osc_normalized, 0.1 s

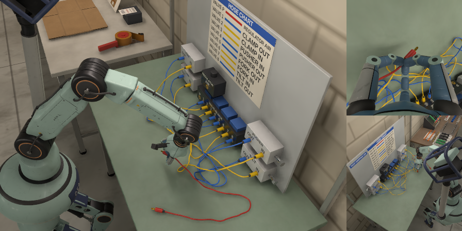R 441 18 84, -28 29 -91, 29 93 21, 1, tips 0 -8 133, 7 4 129, -7 7 133. Base. Camera 447 -811 1105, 1 72 -70, 100 -2 0

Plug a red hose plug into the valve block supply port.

[0.016, 0.105, 0.009, -0.003, -0.046, -0.144, 1.00, 0.000, 0.000, 0.000, 0.000, 0.000, 0.000, 0.000, 0.000, 0.000, 0.000, 0.000, 0.000]
